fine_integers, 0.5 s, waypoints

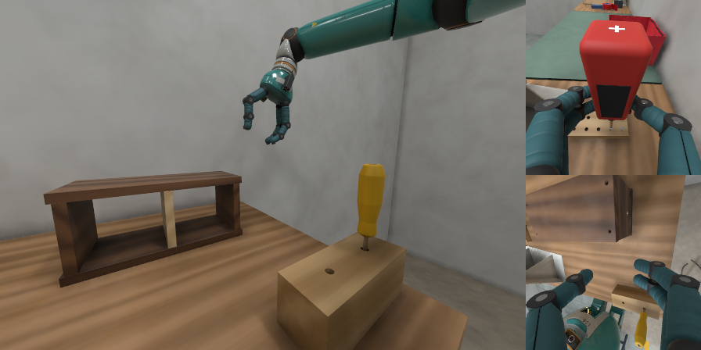R 531 -291 260, 2 42 -91, -2 -91 -42, 54, tips 0 -36 145, 12 35 147, -12 35 147. L 642 447 178, 2 88 -47, 100 -2 1, 35, tips 0 25 145, 12 -27 146, -12 -27 146. Base. Camera 175 -53 215, 82 -56 -14, -57 -83 0
53066,-29056,26038,-27125,362,-218,5388,0,-3606,14517,1152,3501,14653,-1151,3483,14661,64207,44659,17825,-15772,-15550,-9491,3510,0,2539,14462,1152,-2687,14623,-1151,-2676,14614,0,0,0

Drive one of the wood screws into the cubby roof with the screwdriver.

53110,-29024,26015,-27128,361,-210,5407,0,-3636,14521,1152,3557,14666,-1151,3519,14665,64164,44664,17422,-15811,-15549,-9441,2023,0,-895,12851,1152,290,13518,-1151,385,13342,-2,0,0
